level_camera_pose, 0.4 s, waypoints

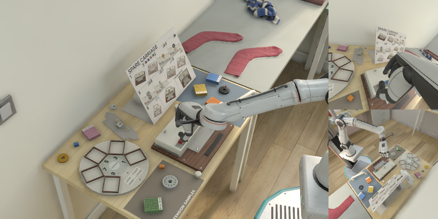R 78 1254 1162, -25 97 6, -21 -12 97, 14, tips 24 42 155, 24 92 157, 9 62 105, -14 57 93, -31 56 85. Base. Camera 1391, 1 70 72, 100 -1 0
R519814540475597506479488597014t500500500i500500500m500500500r500500500l500500500 B500500500

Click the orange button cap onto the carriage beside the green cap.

R505836517500600502517498599014r500500499
